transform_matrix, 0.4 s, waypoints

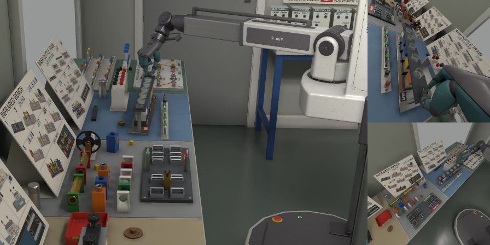R 789 -79 120, 0 1 -100, 51 86 1, 4, tips 15 31 121, 15 66 122, 7 33 80, -8 29 72, -17 31 63. Base. Camera 61 2127 849, 23 -90 -38, -96 -26 3
matrix: -0.861 0.509 0.000 0.789 0.509 0.861 0.008 -0.079 0.004 0.007 -1.000 0.120; gripper: 0.004; thumb: 0.015 0.031 0.121; index: 0.015 0.066 0.122; middle: 0.007 0.033 0.080; ring: -0.008 0.029 0.072; little: -0.017 0.031 0.063
base: 0.000 0.000 0.000

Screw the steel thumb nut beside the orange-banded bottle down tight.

matrix: -0.570 0.822 -0.001 0.790 0.822 0.570 -0.001 -0.079 0.000 -0.001 -1.000 0.120; gripper: 0.000; thumb: 0.016 0.040 0.118; index: 0.016 0.057 0.121; middle: 0.007 0.032 0.074; ring: -0.008 0.028 0.066; little: -0.016 0.031 0.059
